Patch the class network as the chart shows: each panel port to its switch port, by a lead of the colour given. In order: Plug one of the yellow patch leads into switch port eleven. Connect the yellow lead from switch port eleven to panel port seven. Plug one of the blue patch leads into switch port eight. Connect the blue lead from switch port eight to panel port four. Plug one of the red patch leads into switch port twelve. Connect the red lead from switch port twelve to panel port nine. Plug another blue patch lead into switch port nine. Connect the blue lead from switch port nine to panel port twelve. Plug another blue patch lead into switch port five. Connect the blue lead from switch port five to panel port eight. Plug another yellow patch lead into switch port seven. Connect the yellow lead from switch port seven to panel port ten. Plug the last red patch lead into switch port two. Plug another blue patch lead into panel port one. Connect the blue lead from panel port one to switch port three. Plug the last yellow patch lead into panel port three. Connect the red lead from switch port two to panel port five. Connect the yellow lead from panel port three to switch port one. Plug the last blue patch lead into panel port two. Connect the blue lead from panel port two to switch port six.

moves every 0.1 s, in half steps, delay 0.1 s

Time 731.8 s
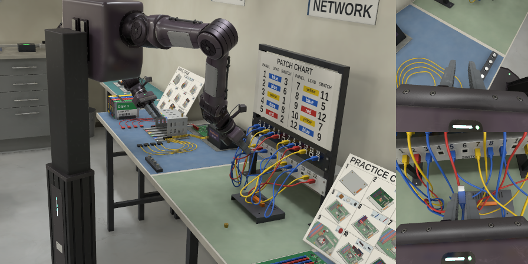C518 R556649660561574527542499409013e515540587 L461652768562564455441500419023e358560791

R552524515500500500500
R552524517
R549524518
R546520518
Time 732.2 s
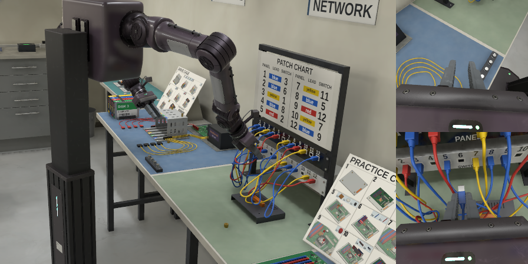C518 R568655664561575527541500409013e514551588 L461652768562564455441500419023e358560791

R543516515
R535512513
R526508510
R520504508
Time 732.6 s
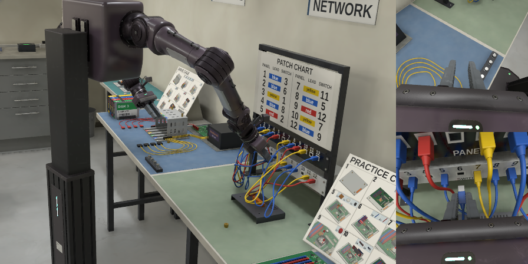C518 R577658667561575527541500409013e514559590 L461652768562564455441500419023e358560791

R513502504
R506502503
hold
hold
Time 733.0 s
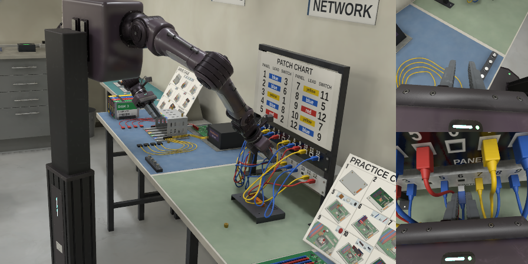C518 R579659668561575527541500409013e514561590 L461652768562564455441500419023e358560791

hold
hold
hold
hold
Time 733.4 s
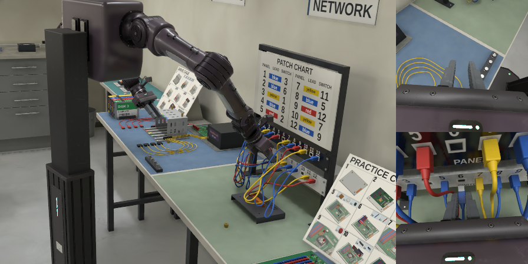C518 R579659668561575527541500409013e514561590 L461652768562564455441500419023e358560791

hold
R504500498499500501500
R507498498497500503500
R510498501497500503500
R513500504
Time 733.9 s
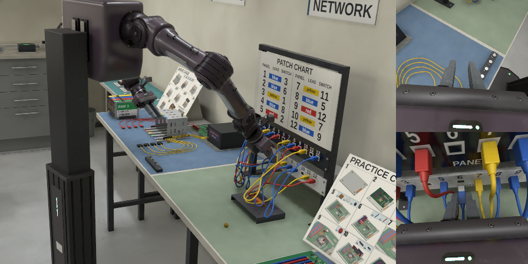C518 R580659668560576527541500409013e514562591 L461652768562564455441500419023e358560791

R514500505
R514500505499500501500
R512500505
R513498504500502500500
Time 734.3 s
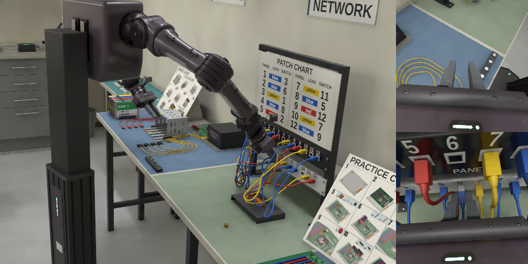C518 R583659670558577526542499409013e514564592 L461652768562564455441500419023e358560791

R511498502
hold
hold
hold
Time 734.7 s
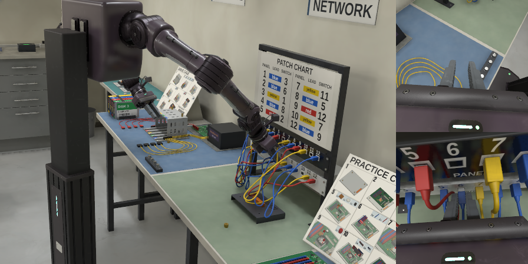C518 R584659670558577526541500409013e514564592 L461652768562564455441500419023e358560791

hold
hold
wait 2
R513496504501500496500
R522494506503500494500
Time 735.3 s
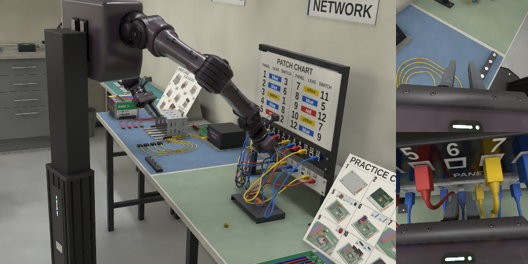C518 R584659670558577526541500409013e514564592 L461651768562564455441500419023e358560791

R527492509
R533490511504502493500
hold
hold
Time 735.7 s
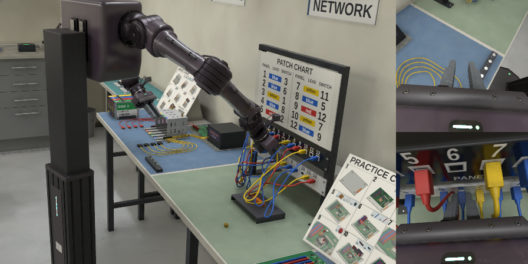C518 R585659671558577527542500409013e514566593 L461651768562564455441500419023e358560791

R516494504503502494500
R506496500501502496500
R500498497500502497500
R494500495500502500500
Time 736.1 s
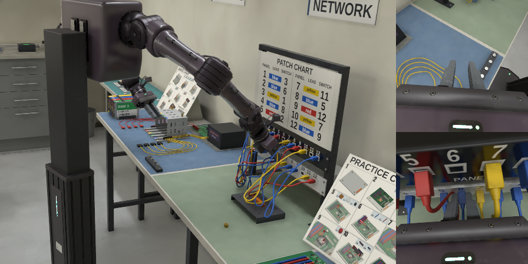C518 R585659671559576526541500409013e514565593 L461652768562564455441499419023e358560791

R494500495
hold
hold
hold
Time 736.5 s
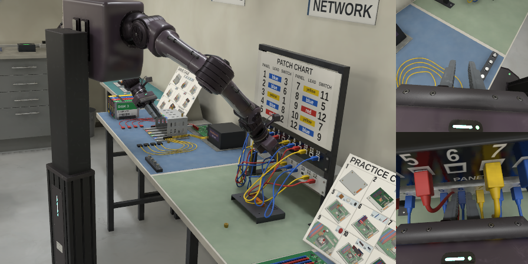C518 R585659671559576527541500409013e514564592 L461652768562564455441499419023e358560791

R493500496500500500510
hold
R494500495497500500500
hold
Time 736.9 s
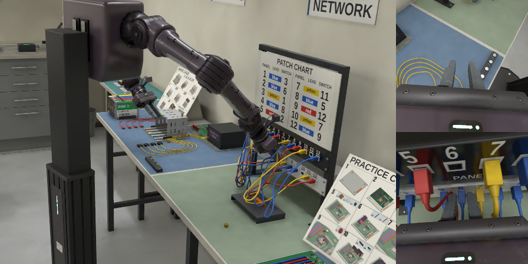C518 R584659670559576527541500409023e514564592 L461651768562564455441500419023e358560791

R497498500
R487490496
R473478489
R457470479
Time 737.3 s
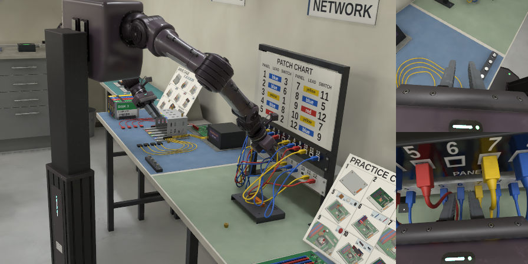C518 R581657669559576526541500409023e514560590 L462652768562564455441499419023e358560791

R442464474
R431462469
R422464467
R419466467
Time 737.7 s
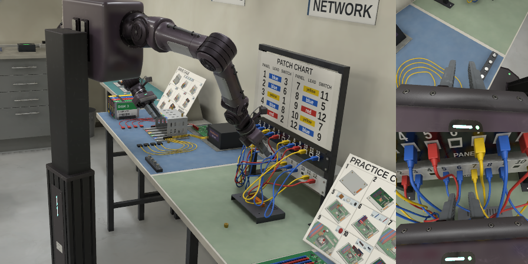C518 R567649662559576526541500409023e515542588 L461651767562564455441500419023e358560791

R419466470
R420466475500500503500e496432504
R423470481499500504500
R439476490499500504500
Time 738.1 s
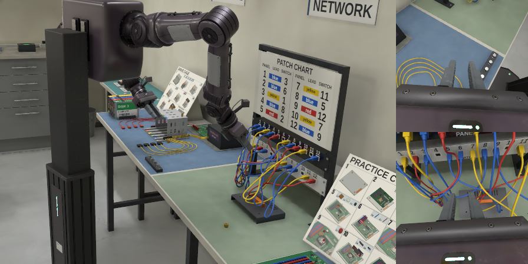C518 R550642656558577526541500409023e515526589 L461652768562564455441500419023e358560791

R459486495499500504500
R480494498499500501500
hold
hold
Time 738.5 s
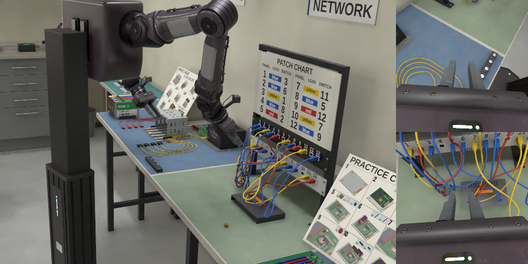C518 R544640656556579525541500409023e514523590 L461652768562564455441499419023e358560791

hold
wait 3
R497500500
hold
hold
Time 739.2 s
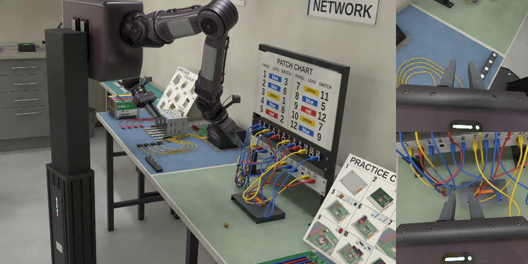C518 R544640656556579525541500409023e515523590 L461652768562564455441500419023e358560791

hold
R499486472500492500537
R500472443500486500500
R501464425500482500500
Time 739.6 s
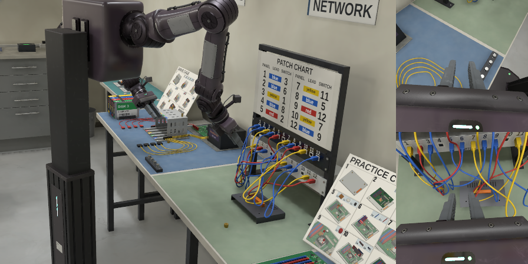C518 R545637650555579528546500411023e513514592 L462652768562564455441500419023e358560791

R503462416500478500500
R505460415500478500500
R505462421500480500500
R504470439501484499500
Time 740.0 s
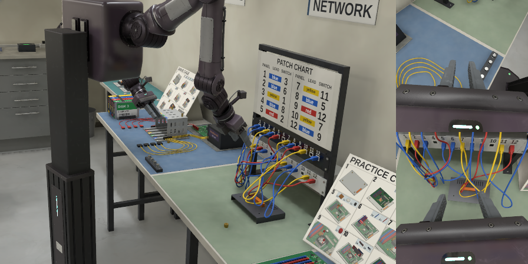C518 R546629632549579536559500420060e509499600 L461652768562564455441500419023e358560791

R501480460501490499500
R500490479500496500500
hold
hold
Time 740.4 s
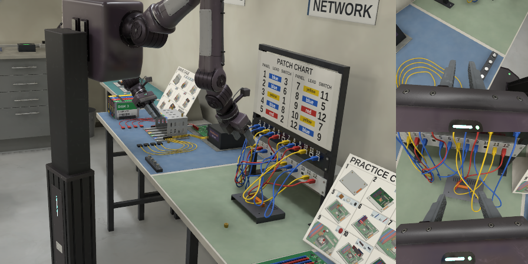C518 R546626627547579539563500423060e508496601 L461652768562564455441500419023e358560791

hold
hold
hold
hold
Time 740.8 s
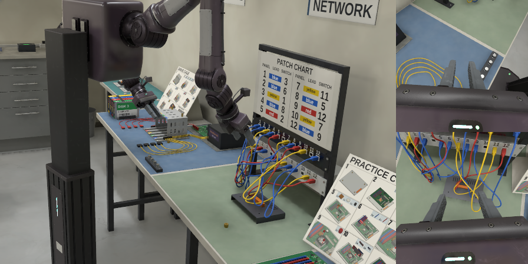C518 R546626627548579539563500422060e508497601 L461652768562564455441500419023e358560791

hold
hold
hold
hold
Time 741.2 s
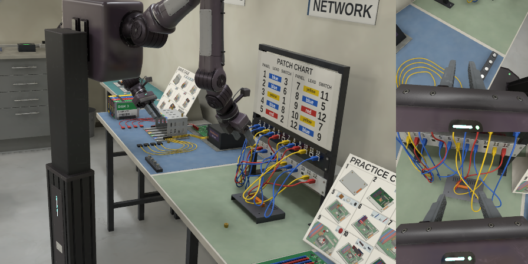C518 R546626627548579539563500422060e508497601 L461652768562564455441500419023e358560791

done
